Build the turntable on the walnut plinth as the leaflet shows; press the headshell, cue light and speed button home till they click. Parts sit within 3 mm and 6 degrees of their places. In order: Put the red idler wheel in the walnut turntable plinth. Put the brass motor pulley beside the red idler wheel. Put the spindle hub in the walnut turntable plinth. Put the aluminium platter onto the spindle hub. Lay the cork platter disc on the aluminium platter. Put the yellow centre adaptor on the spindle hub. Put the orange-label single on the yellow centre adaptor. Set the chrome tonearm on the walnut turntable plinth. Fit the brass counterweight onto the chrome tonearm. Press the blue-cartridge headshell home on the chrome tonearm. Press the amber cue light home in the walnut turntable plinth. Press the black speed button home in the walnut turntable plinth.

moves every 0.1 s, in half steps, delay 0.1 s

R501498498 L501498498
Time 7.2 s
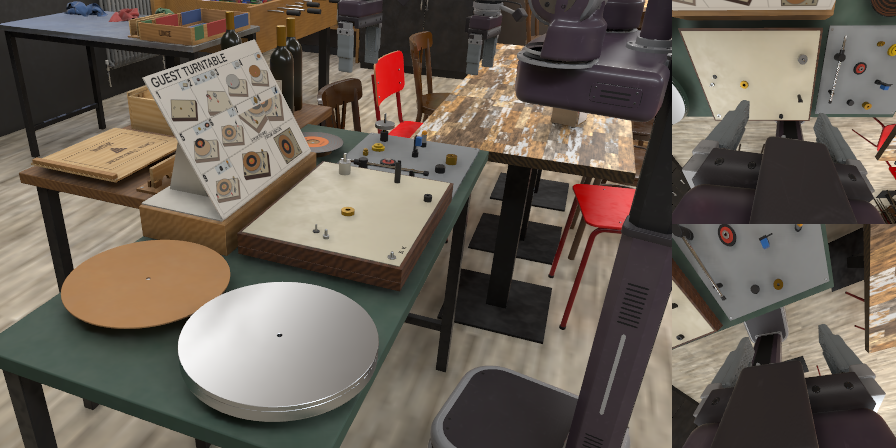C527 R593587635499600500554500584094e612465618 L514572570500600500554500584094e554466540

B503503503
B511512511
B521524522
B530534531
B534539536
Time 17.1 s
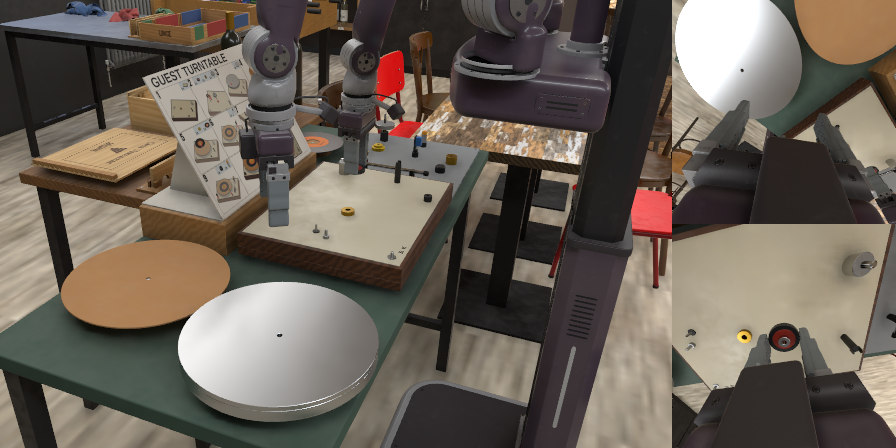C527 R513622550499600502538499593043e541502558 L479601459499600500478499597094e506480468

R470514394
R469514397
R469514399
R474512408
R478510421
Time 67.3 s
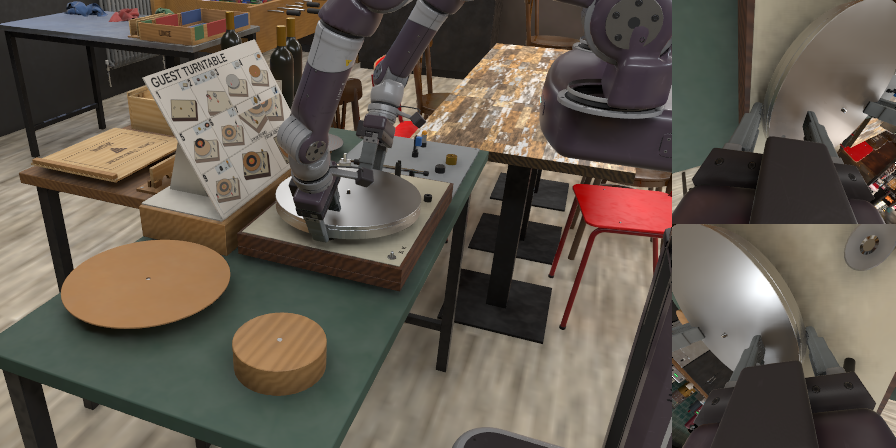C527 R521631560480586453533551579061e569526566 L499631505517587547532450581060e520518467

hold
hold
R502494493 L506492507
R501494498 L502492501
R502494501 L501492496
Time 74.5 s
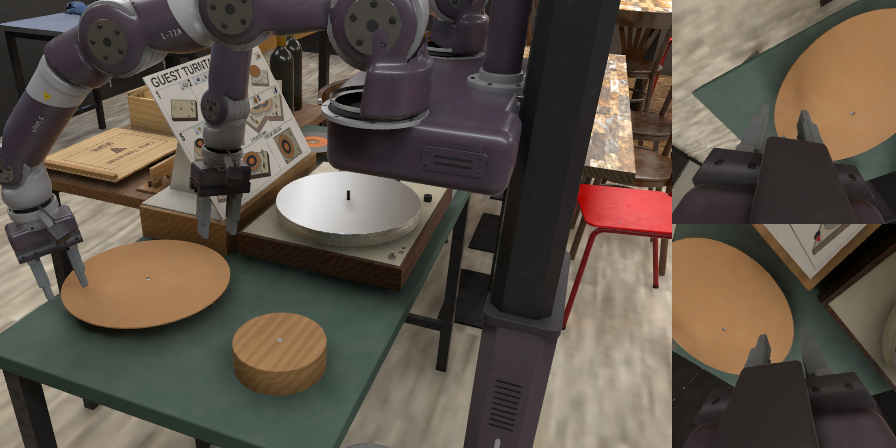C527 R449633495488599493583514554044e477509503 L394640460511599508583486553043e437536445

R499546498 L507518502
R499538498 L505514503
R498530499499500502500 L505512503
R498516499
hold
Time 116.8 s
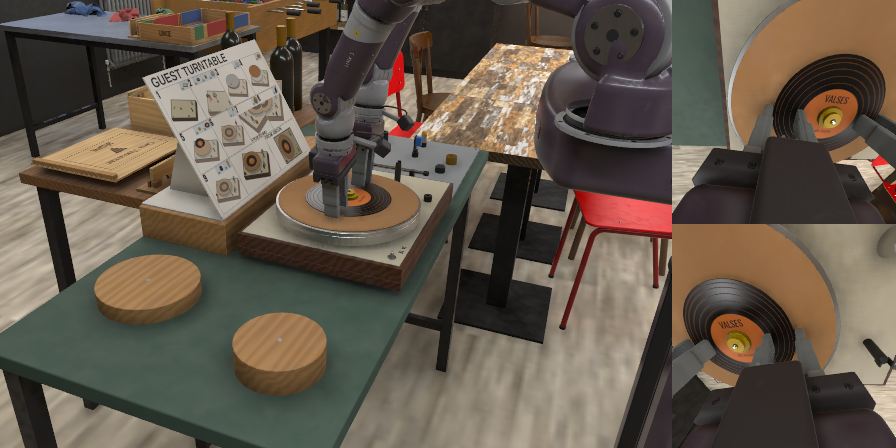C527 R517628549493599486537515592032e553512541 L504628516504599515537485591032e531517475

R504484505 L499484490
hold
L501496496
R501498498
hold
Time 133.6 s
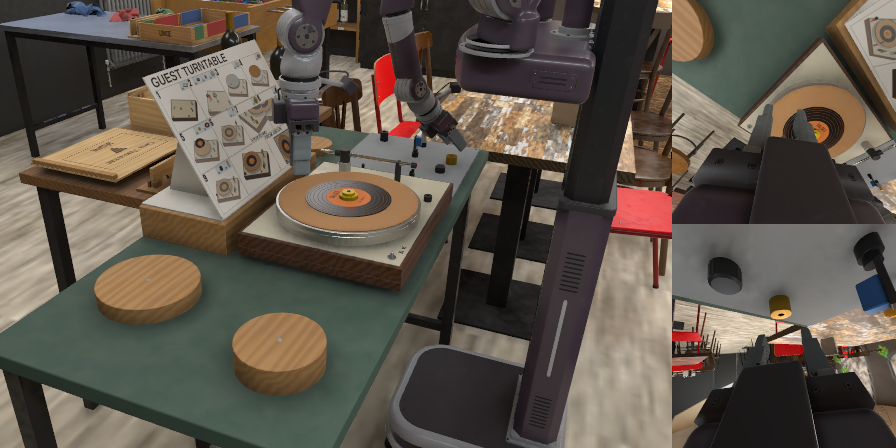C527 R585640641562572533454500589048e541530623 L487602500498600501479499598032e517482509

R500546500
R502540499
R502524501
R502508501
hold
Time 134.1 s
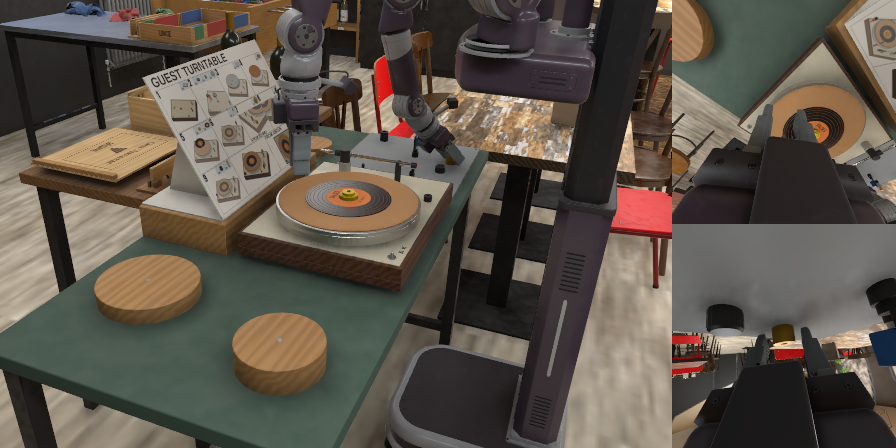C527 R585648641562571533454500589048e541539623 L487602500498600501479499598032e517482509

hold
hold
R502498501500500500460
R502500501500500500460
R502500499500500500460
R502500499500500500490
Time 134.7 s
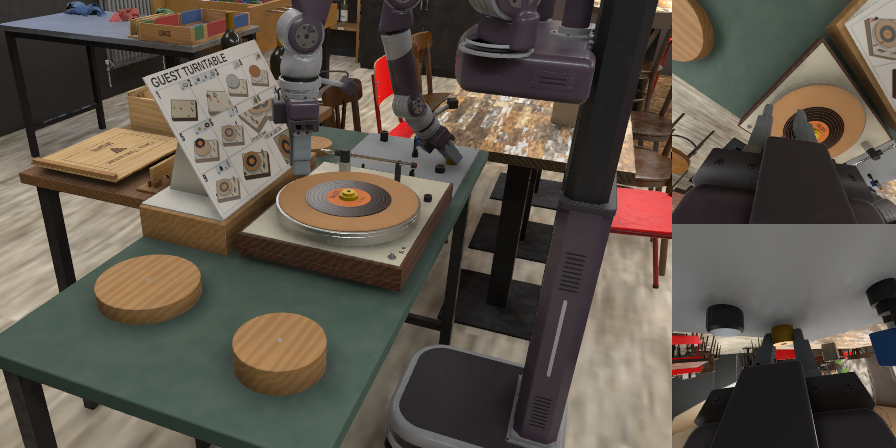C527 R585648641562571533453500589028e541539623 L487602500498600501479499598032e517482509

R502500501500500500490
R502500501500500500490
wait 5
Re516498497 Le502500499
Re529498498
Re534498496 Le499500498
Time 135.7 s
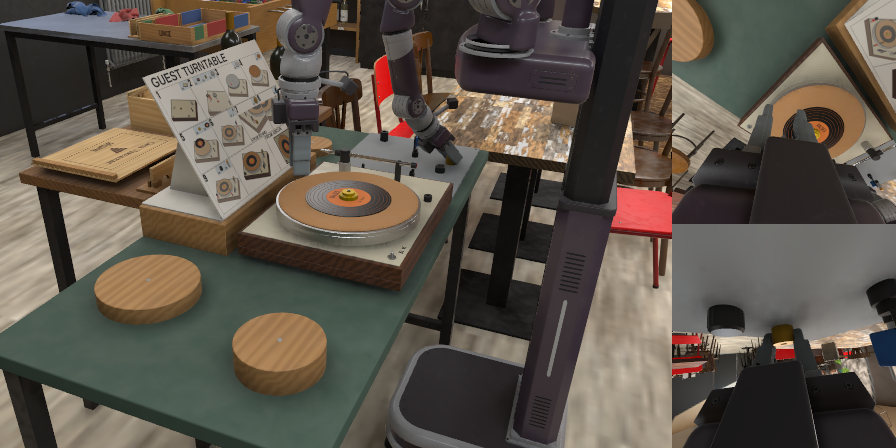C527 R585648641562571533453500588028e543539622 L486602500499600501479499598032e517482509

Re534498496 Le502500499
Re536498495 Le504502501
R498490499499500502500
R490468495498502509500
R479456487496506516500e513436500 Le502500499
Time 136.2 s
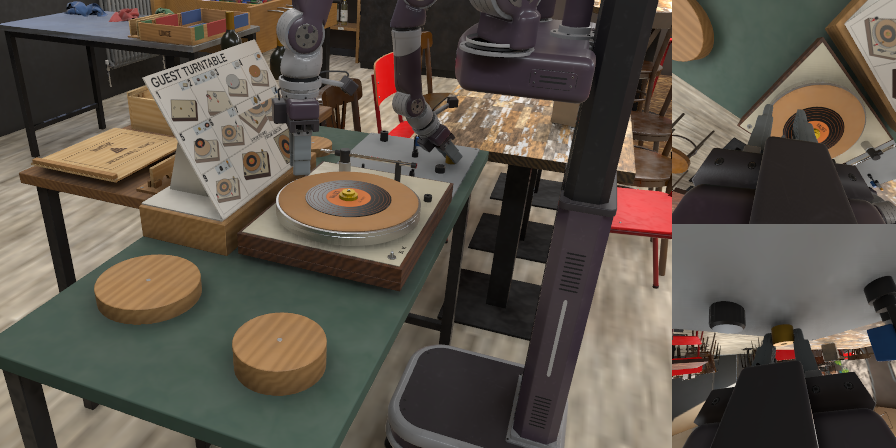C527 R583645640560574532454499589028e551534621 L487602500498600501479499598032e518482510

R465460479490512524500
R453468475488514529500
R450470471489514533500
R448472472489514533500
R448472474487514533500
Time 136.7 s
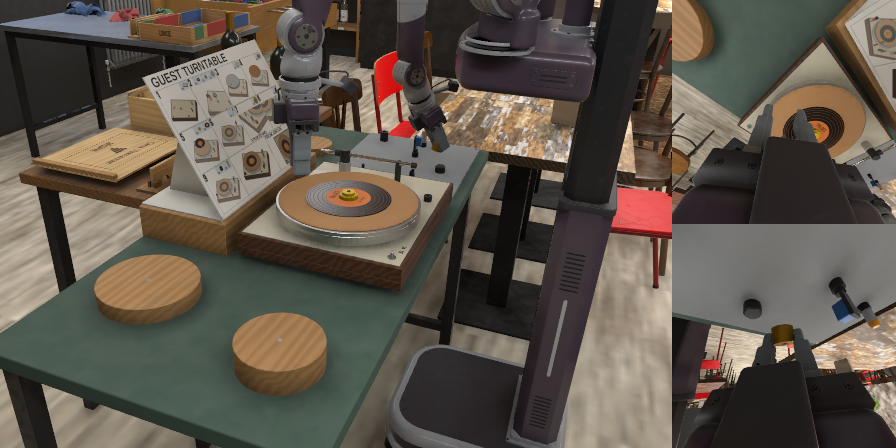C527 R571636633540590519465496593028e555516621 L487602500499600501479499598032e518482510

R446470473487516533500
R448470472487516533500
R448468472487514533500
R448468472487514533500
R441464470488518531500
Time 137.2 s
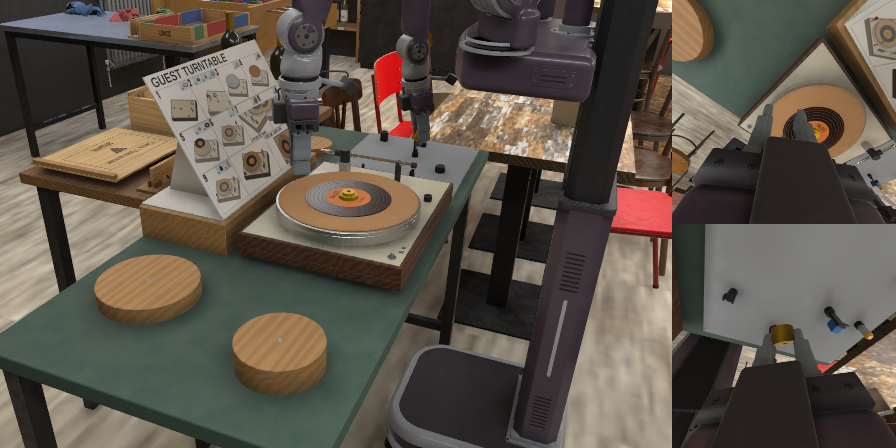C527 R558628626515599506477497597028e559505621 L487602500499600501479499598032e518482510

R433458466493524525500
R431456464495528518500
R433464466496528514500
R436476469496526516500
R438490468497522524500e516500476 Le498500501
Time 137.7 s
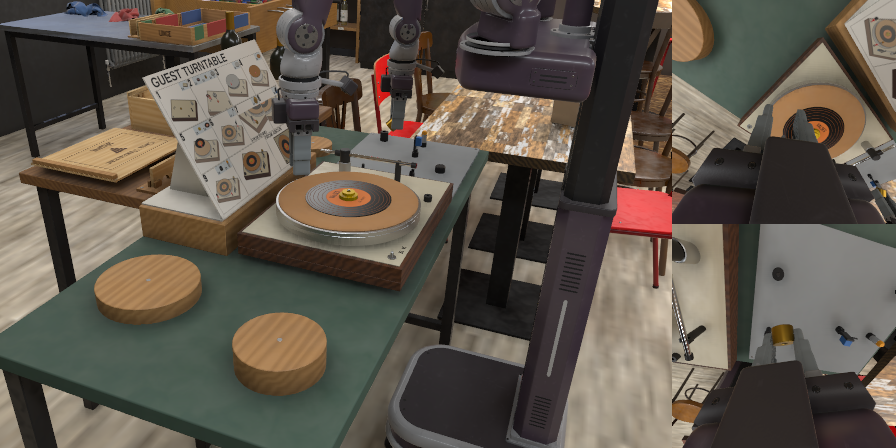C527 R539618616496600500501500600028e554493617 L486602500498600501479499598032e518482510

R443496469495518533500
R441496470494516535500
R440494468491514534500
R436496467490514534500
R434496468494514535500
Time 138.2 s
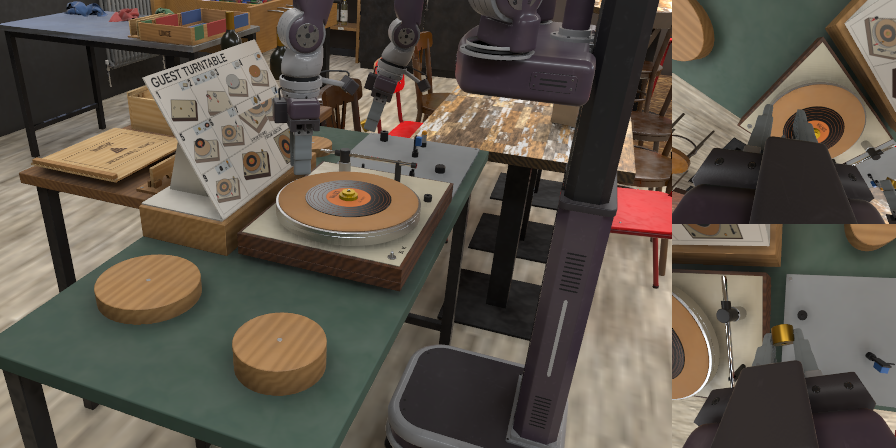C527 R522617608468595497516508598028e556495611 L487601500498600501479499598032e518482510

R432496468502516533500
R430494469509516531500
R428496468517518530500
R428498468521518529500
R428502468523518527500
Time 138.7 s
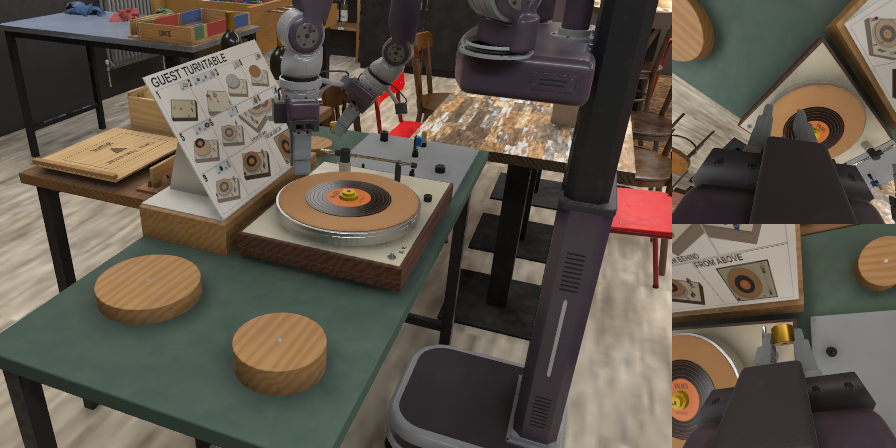C527 R503617599443581511529507596028e554502600 L487602500498600501479499598032e518482510

R439514472519516521500
R463538482513510515500
R484550490507504508500
R497544497
R502528501
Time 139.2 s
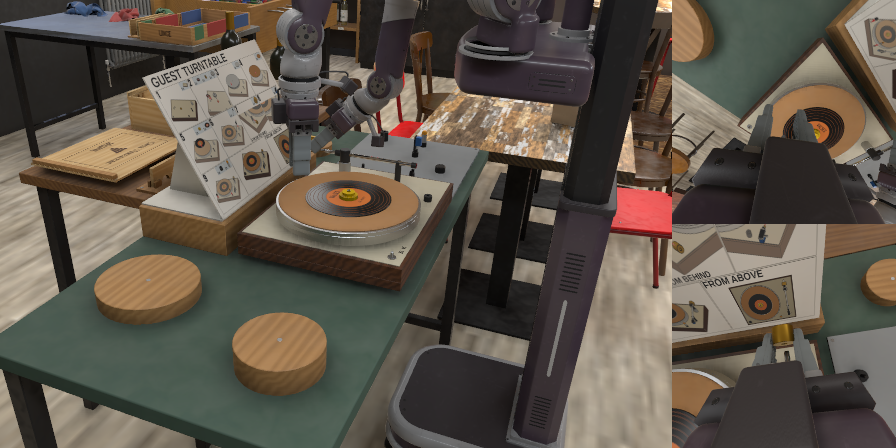C527 R491626594434570527538500593028e548520587 L486602500498600501479499598032e518482510

R504514501
hold
hold
hold
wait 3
R510498499
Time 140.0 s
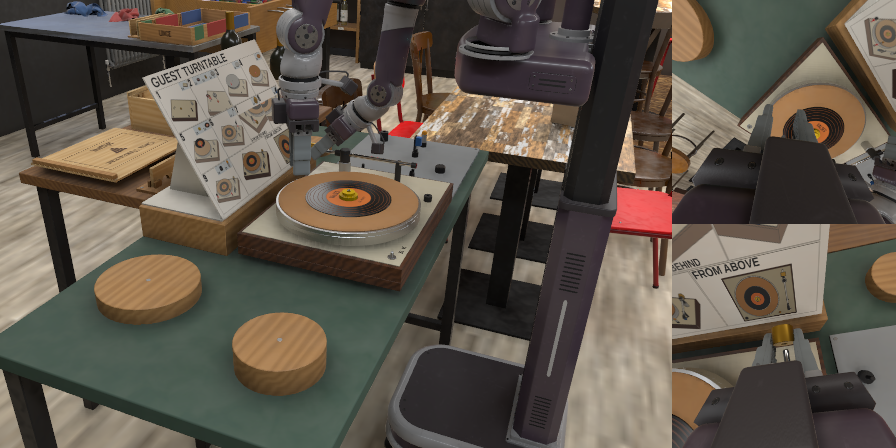C527 R491628594434571526537500593028e548522587 L487602500498600501479499598032e518482510

R518498497
R522496496501500502500
R520498496
R511498497
hold
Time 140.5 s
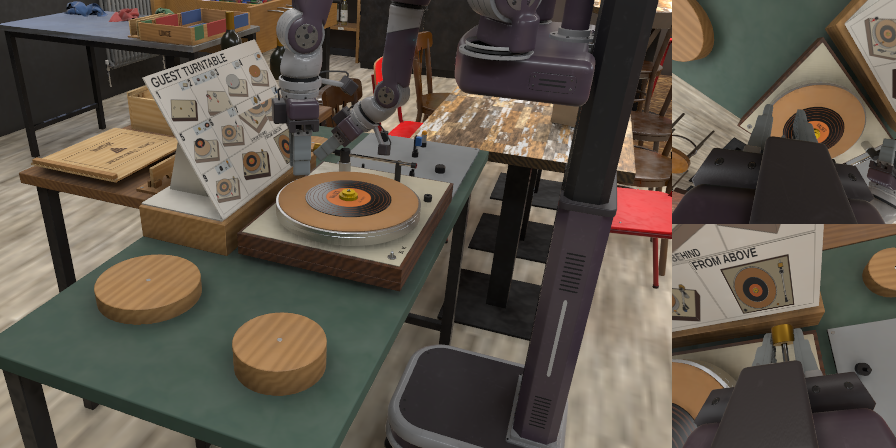C527 R495628592434570527537500593028e550522585 L487602500498600501479499598032e518482510

hold
hold
hold
R521496494
R540496486
R540498486
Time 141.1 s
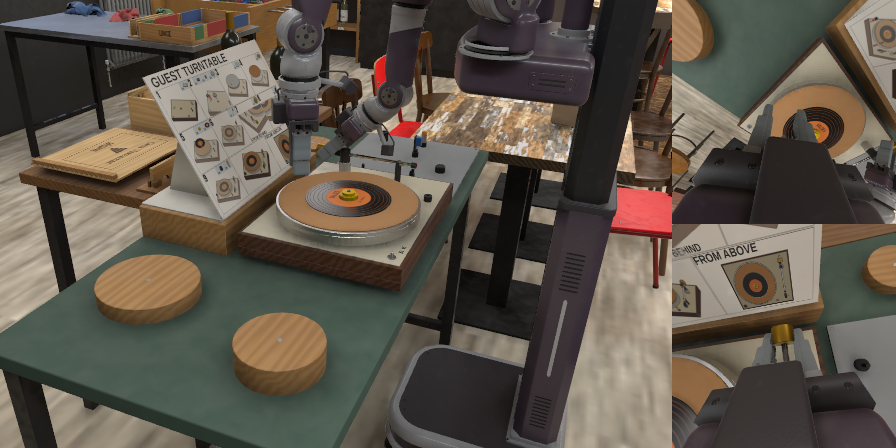C527 R499628591434570526537500593028e552521583 L486602500499600501479499598032e518482510

R531498491
R520498496
hold
hold
hold
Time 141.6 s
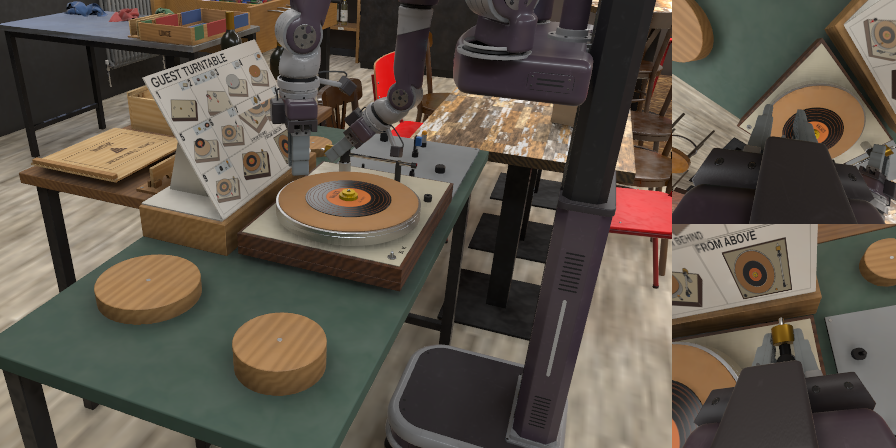C527 R502628590433570527538501593029e553520581 L486602500499600501479499598032e518482510

hold
hold
R510500499499500498513
hold
hold
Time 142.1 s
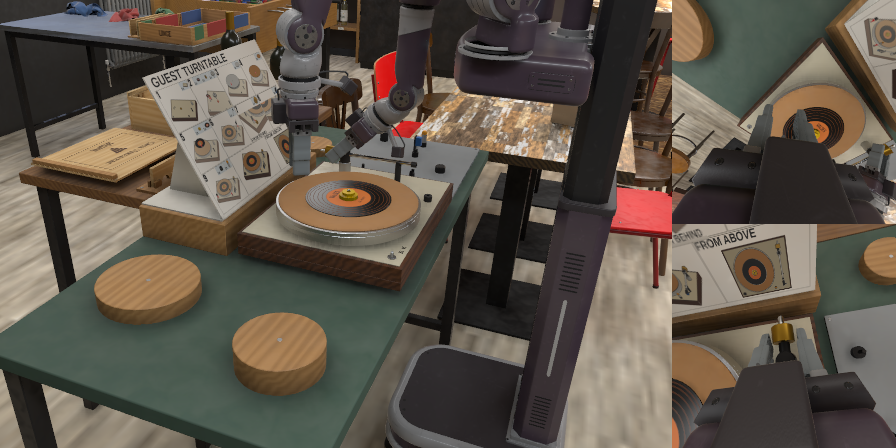C527 R503628589434570527538500593042e553521581 L486602500499600501479499598032e518482510

hold
hold
hold
hold
hold
